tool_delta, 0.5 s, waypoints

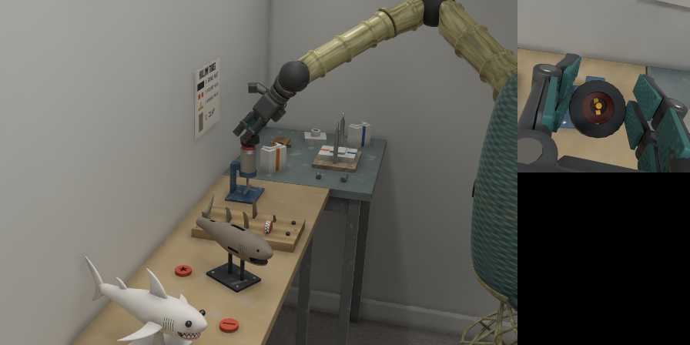R -17 596 1852, -56 79 26, 42 -1 91, 56. Camera 808, 1 37 93, 100 -3 0

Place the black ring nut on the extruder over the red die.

R497504519500499500488
